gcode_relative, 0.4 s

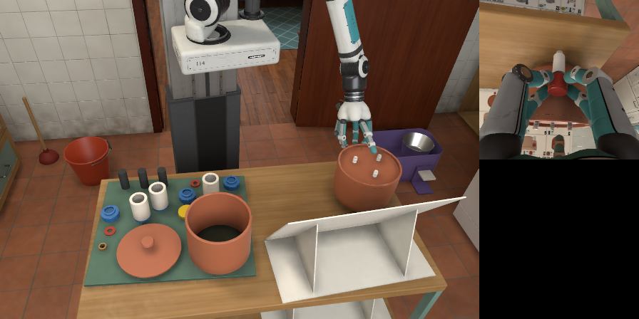R 438 387 102, 46 -5 -89, 74 57 35, 92, tips 0 -27 146, 24 -7 147, 13 12 147, -69 95 129, -20 -8 148. Base. Camera 1265 -246 922, -71 21 -67, 28 96 1

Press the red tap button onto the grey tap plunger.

G91 G1 X1.7 Y-0.5 Z-9.3 A0.2 B3.4 C0.0 S77.4
